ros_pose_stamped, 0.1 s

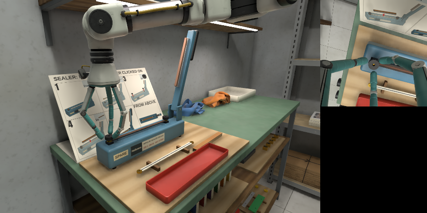R 653 -92 110, 0 0 -100, -29 -96 0, 28, tips 0 -21 199, 18 10 199, -18 10 199. Camera 198 204 342, 63 -73 -28, -76 -65 0
pose: {position: {x: 0.6530, y: -0.0920, z: 0.1099}, orientation: {x: 0.989, y: -0.148, z: -0.001, w: 0.002}}
gripper: {position: 0.0282}
thumb: {thumb_x: 0.0000, thumb_y: -0.0209, thumb_z: 0.1989}
index: {index_x: 0.0177, index_y: 0.0100, index_z: 0.1989}
middle: {middle_x: -0.0176, middle_y: 0.0103, middle_z: 0.1986}

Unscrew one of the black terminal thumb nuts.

pose: {position: {x: 0.6531, y: -0.0921, z: 0.1058}, orientation: {x: 0.989, y: -0.148, z: 0.000, w: 0.002}}
gripper: {position: 0.0223}
thumb: {thumb_x: 0.0000, thumb_y: -0.0218, thumb_z: 0.1999}
index: {index_x: 0.0187, index_y: 0.0110, index_z: 0.1999}
middle: {middle_x: -0.0186, middle_y: 0.0103, middle_z: 0.1996}
